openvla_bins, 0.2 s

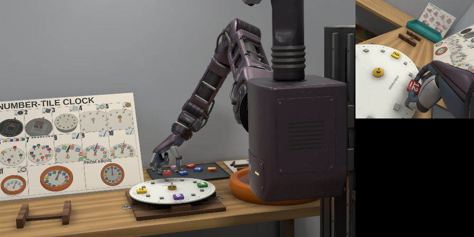R -31 156 1667, 8 99 -9, -99 7 -12, 12, tips 15 22 91, 15 55 92, 5 38 53, -8 36 47, -18 35 43. Base. Camera 1276, -4 -98 -17

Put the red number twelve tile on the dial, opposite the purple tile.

127 130 127 128 120 127 0 128 128 128 128 128 128 128 128 128 128 128 128 128 128 128 128 128 128
